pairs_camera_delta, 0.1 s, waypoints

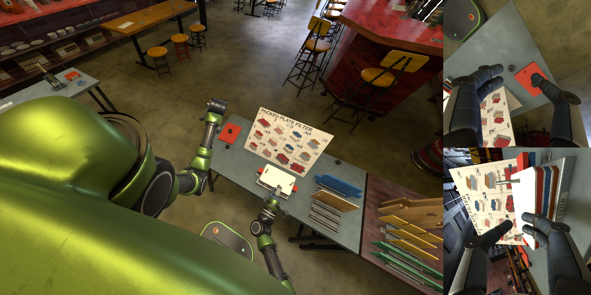R 305 226 810, 49 -46 74, -20 77 61, 14, tips 0 -16 145, 12 16 147, -12 15 147. L -43 -117 900, 0 55 84, -32 -79 52, 46, tips 0 32 146, 12 -31 147, -12 -31 147. Base. Camera 920, 0 -55 -84

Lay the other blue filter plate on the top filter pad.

R: position x=+72 y=-39 z=-61 rotation rx=+0.2 ry=+0.7 rz=-0.4 grip=+1 thumb thumb_x=+0 thumb_y=+0 thumb_z=+0 index index_x=+0 index_y=-1 index_z=+0 middle middle_x=+0 middle_y=+0 middle_z=+0 | L: position x=+0 y=+0 z=-1 grip=+1 thumb thumb_x=+0 thumb_y=+0 thumb_z=+0 index index_x=+0 index_y=+0 index_z=+0 middle middle_x=+0 middle_y=+0 middle_z=+0 | base forward=+0 left=+0 turn_left=+0.0
